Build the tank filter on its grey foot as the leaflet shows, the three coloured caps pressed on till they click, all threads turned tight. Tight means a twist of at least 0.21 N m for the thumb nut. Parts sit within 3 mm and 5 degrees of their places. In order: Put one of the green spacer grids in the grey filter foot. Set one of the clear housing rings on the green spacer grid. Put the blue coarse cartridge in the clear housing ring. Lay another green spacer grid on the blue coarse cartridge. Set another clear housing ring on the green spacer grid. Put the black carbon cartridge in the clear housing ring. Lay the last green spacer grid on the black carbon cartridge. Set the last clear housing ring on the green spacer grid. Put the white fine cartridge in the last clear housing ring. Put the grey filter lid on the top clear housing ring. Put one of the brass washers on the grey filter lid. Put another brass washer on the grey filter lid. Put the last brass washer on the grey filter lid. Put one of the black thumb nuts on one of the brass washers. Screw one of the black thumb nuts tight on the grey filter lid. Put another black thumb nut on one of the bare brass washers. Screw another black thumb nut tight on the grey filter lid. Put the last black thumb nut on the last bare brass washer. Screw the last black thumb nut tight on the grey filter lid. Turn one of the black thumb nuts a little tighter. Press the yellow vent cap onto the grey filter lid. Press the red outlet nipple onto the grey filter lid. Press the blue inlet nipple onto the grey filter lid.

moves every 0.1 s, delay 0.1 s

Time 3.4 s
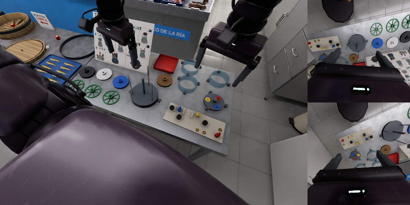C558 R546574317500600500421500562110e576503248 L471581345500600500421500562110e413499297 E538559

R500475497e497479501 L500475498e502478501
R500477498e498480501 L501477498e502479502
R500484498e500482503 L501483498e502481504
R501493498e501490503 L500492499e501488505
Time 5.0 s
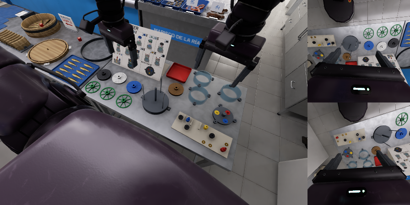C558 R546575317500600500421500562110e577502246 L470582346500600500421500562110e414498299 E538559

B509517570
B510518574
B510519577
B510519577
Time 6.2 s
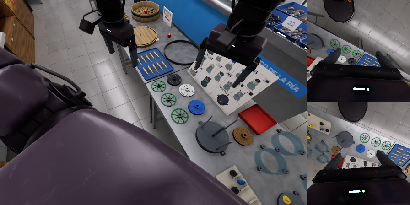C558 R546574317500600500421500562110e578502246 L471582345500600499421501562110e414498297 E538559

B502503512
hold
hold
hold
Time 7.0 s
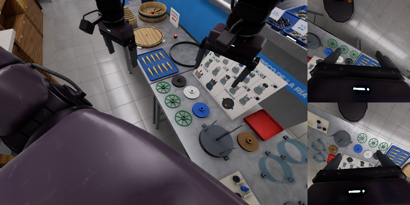C558 R546574317500600500421500562110e577502249 L471582345500600500421500562110e413498297 E538559

E455500
E421500
E391500
E371500
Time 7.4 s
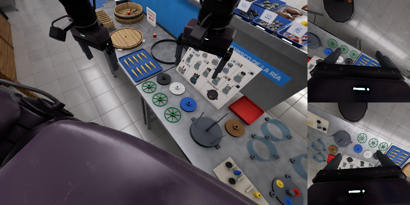C558 R527574325500600500410500544110e571502265 L447582337500600500410500543110e401498277 E526559

E365500
E374500
E397499
E431499
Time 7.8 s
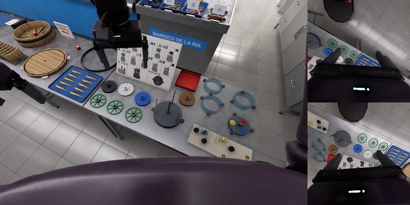C558 R472574325500600500401500488110e542502298 L399582292500600500401500488110e392498217 E493558

hold
hold
hold
hold
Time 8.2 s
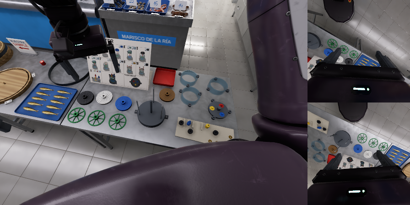C558 R456574319500600500404500471110e530502305 L390582273500600500404500471110e396498198 E483558

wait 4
R502500499500499501500
R501500500499497501500
R501500501498496501500
R501501502498494502500
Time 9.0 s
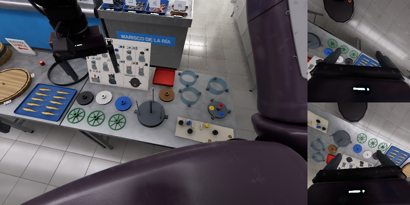C558 R456575319500600499405499469110e530502305 L389582273500600500404500471110e396498198 E483558

R500501502498492503500
R501502503498491504500e504508508
R501502504497489505500
R500502505497488505500
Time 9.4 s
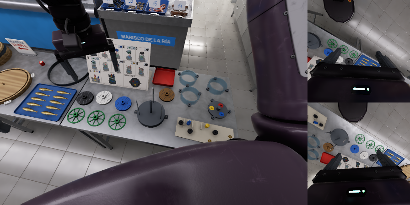C558 R455575320496600496409494458110e532504307 L389582273500600500404500471110e396498198 E483558

R500502506497486506500e505510510
R500503506497485507500e508514513
R500504508497484508500e509513512
R501504509497483509500e510513511
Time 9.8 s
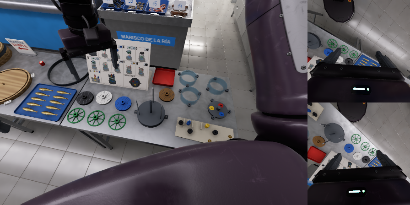C558 R454577323488599489421484441110e536509312 L389582273500600500404500471110e396498198 E483558

R501504510498482510500e512515511
R502505512499481511500e513516511
R503506513500480513500e514517512
R504507515501480513500e515519512
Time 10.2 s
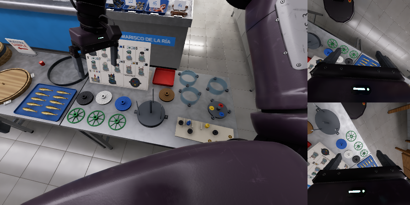C558 R454579328478596481443472423110e541514317 L389582273500600500404500471110e396498198 E483558

R505508516502480514500e515520511
R506509517503480515500e516519509
R508510519505480516500e517522509
R510511520506480516500e518523508
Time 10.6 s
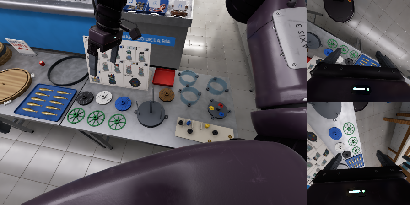C558 R455583335465590475477465409110e549523321 L389582273500600500404500471110e396498198 E483558

R512513522508480517500e518524507
R514514523510481517500e520523505
R516516523511482517500e521522503
R519517524513483517500e522525502
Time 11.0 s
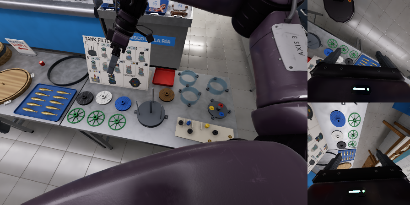C558 R460589345451583472513475404110e559533324 L389582273500600500404500471110e396498197 E483558

R522519525514483516500e521524501
R524521525516484515500e521523499
R527523525518485515500e523525497
R530524525519486514500e523523495
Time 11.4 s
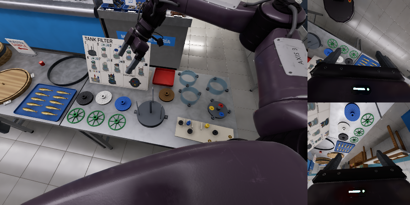C558 R468597357439575474541502409110e569543324 L389582273500600500404500471110e395498197 E483558

R533526524520487512500e522521493
R536527523522487510500e521521492
R538527522523488509500e522520490
R541528520523489507500e523516488
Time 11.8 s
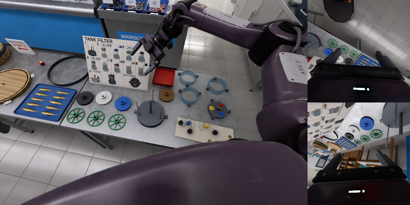C558 R482609368430569482555537425110e580553321 L389582273500600500404500471110e395498197 E483558

R544528519524489506500e522516488
R546528517525489504500e521515488
R547529514524490502500e520513487
R548527512524490500500e520510484
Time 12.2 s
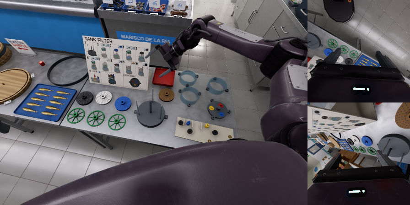C558 R501622377426567495561565454110e591560315 L389582273500600500404500471110e395498197 E483558

R550526510524490498500e519509485
R551525508524490496500e518507485
R551524506523490495500e516506486
R551522504522489493500e514505485
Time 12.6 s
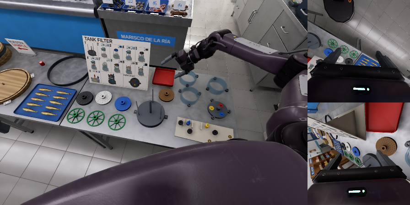C558 R523634382427568508568573490110e600564307 L389582273500600500404500471110e395498197 E483558

R551521502521489492500e514503485
R550518500520490492500e515500485
R549516498519490491500e514499485
R548514497517490490500e511499487
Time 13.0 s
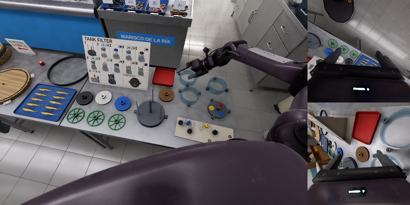C558 R545643384433572519574563524110e608565300 L389582273500600500404500471110e395498197 E483558

R546512496516490489500e510499488
R544510496515490489500e509498488
R541509495514490490500e508498489
R539507494512491490500e508497491
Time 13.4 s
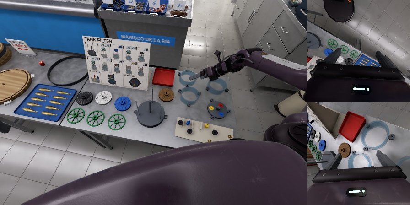C558 R566649383441576528577541549110e613564293 L389582273500600500404500471110e395498198 E483558

R536505494511491490500e506496490
R532503494510492490500e506497491
R529503494508493491500
R525502495507493492500
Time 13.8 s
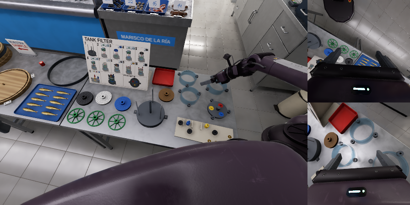C558 R582653381449579533573520565110e616562288 L389582273500600500404500471110e394498198 E483558

R522501495506494493500
R519500495505495494500
R515500496504496495500
R511499497503497496500
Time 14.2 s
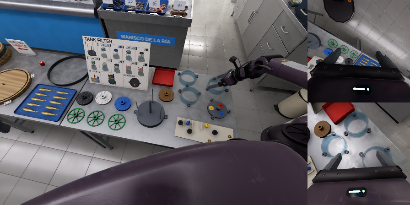C558 R593653379454581536568506573110e618560286 L389582273500600500404500471110e394498198 E483558

R508499497502498497500
R504499498501499498500
R501499498
hold
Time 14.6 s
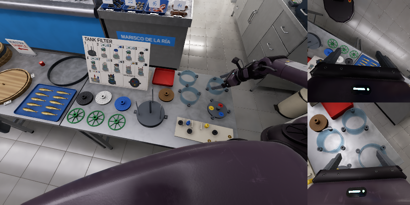C558 R597654379457582537566500576110e618559285 L389582273500600500404500471110e394498198 E483558

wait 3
R499498498
R499498497
R499498498
hold
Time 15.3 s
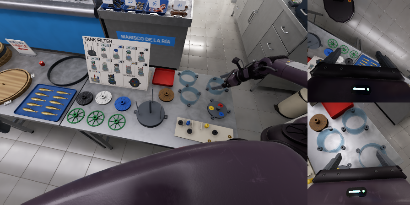C558 R597653378457582537566500576110e619559284 L389582273500600500404500471110e395498198 E483558

hold
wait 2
L499501499501502500500
L498503500501504499500
L497504501502506499500
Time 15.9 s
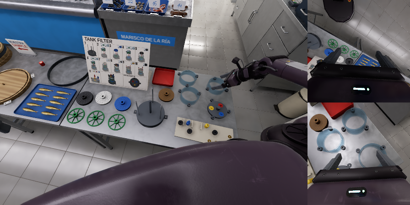C558 R596653378457582537566500576110e619559284 L389582273500600500404500472110e394498198 E483558

L496506502503508499500
L496508504503511499500
L496509505504513499500e492509501
L495510505505514499500e490512499
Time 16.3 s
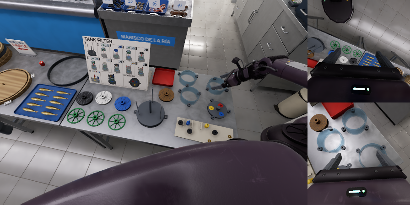C558 R596653378457582537566500576110e619559284 L388586275502600504401503487110e393500198 E483558

L495512506506516499500e490512499
L495514507506518500500e490512500
R499499498 L495515508507520500500e489514501
L496516510508521500500e488516500
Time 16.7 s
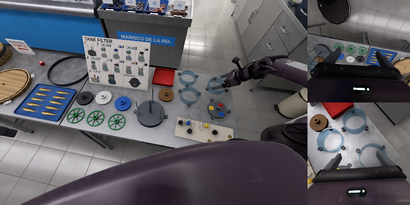C558 R596653378457582537566500576110e619559284 L386591279506599512401504513110e389505196 E483558

L496518511508522501500e488516500
L497520511509524502500e488519501
L498521512510525503500e487521500
L499522513510525504500e487522500
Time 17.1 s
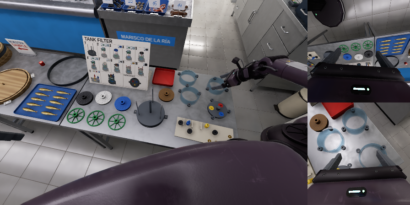C558 R596653378457582537566500576110e619559284 L384600284510597521412499547110e383512196 E483558

L500523513511526505500e488523501
L501524514511527506500e488524501
L503524515512527507500e489524503
L505526514512527508500e489527502
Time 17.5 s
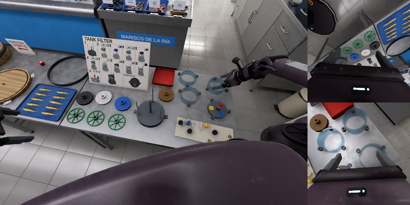C558 R596653378457582537566500576110e619559284 L385610291513594532438482577110e378522196 E483558

L507526515512527509500e489530503
L509526516513526510500e491530504
L511526516513526511500e492530504
L514525518513526513500e492531505
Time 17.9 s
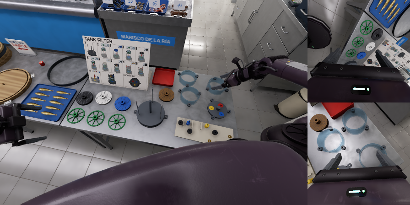C558 R596653378457582537566500576110e619559284 L388622299516589543477461589110e374534197 E483558

L516525519514525513500e494532508
L518524519514524514500e495532508
L520523519513523515500
L522522518512522515500
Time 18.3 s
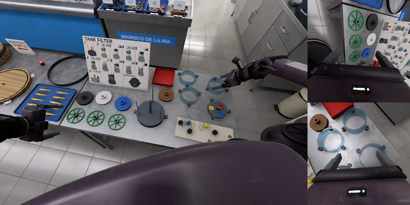C558 R596653378457582537566500576110e619559284 L396633308517582554520443580110e372547200 E483558

L524521516512521516500
L525520515511521516500e501529514
L526518514510520517500e502527516
L526516514510519517500e503526515
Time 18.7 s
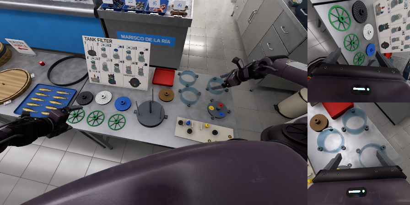C558 R596653378457582537566500576110e619559284 L407643316517577562557441557110e371561205 E483558

L527517511508518516500e504526514
L527515510507517516500e505525515
L527513508507516516500e505522515
L527512507507516516500
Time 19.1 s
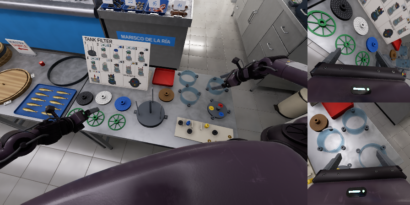C558 R596653378457582537566500576110e619559284 L419650321516573566583453531110e373572211 E483558

L526511506506515515500
L525509504504514514500
L523508503504513513500
L522507502504512512500e506513514
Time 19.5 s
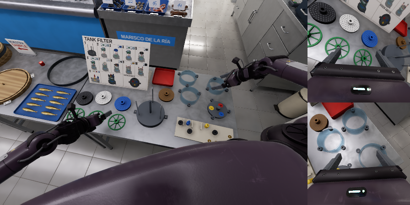C558 R596653378457582537566500576110e619559284 L430655324515571568596472508110e375580216 E483558

L520507501503511512500
L518505501503509510500
L516504500502508509500
L513504499501507508500
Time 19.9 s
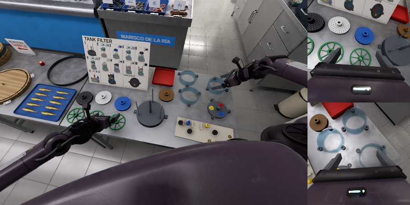C558 R596653378457582537566500576110e619558284 L439658325514571569599489492110e378585221 E483558

L511502499501506506500
L509502499501505505500
L507501499501504503500
L503501499501502502500
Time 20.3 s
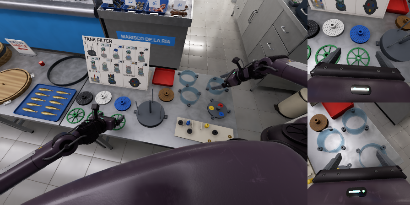C558 R596653378457582537566500576110e619558284 L444659325513571569598499483110e379588224 E483558

hold
hold
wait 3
L499499497
hold
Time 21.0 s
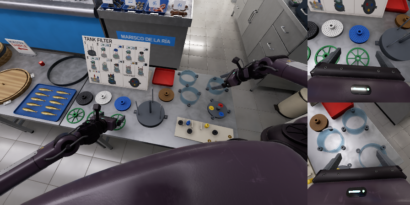C558 R596653378457582537566500576110e619558284 L444659325513571569598500482110e380589224 E483558

hold
hold
R499503499500500500460 L500503499500500500460
R499507499500500500460 L500507499500500500460
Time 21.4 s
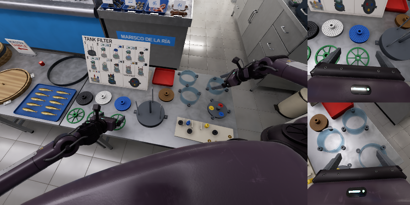C558 R596653378457582537566500576110e619558284 L444659325513571569598500482110e380589224 E483558

R499513498500500500460 L500513498500500500460
R500517498 L499518498
R500517498501500500460 L500517498500500500460
R499512499501500500460 L500513498500500500460
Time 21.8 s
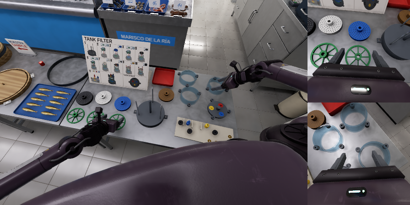C558 R596660378456582537565501576075e618561286 L444666325513571569598500482080e381591224 E483558

R500509498500500499460 L499509498501500500471
R499506498500500500473 L499507498
hold
R500500499 L500501499
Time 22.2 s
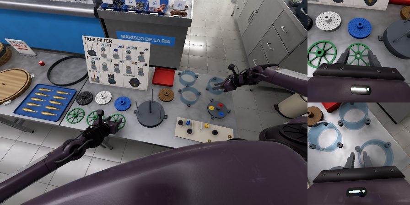C558 R596664378456582537565500576026e616564287 L444670324513571570598500481050e382593225 E483558

hold
hold
hold
L500505499
L500510500
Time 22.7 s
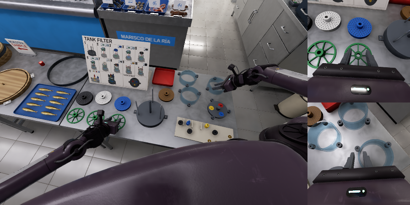C558 R596664378456582537565500576026e616564287 L445670325513571570598500482044e383593225 E483558

L500511500
L500509499
L499505499
L499501499
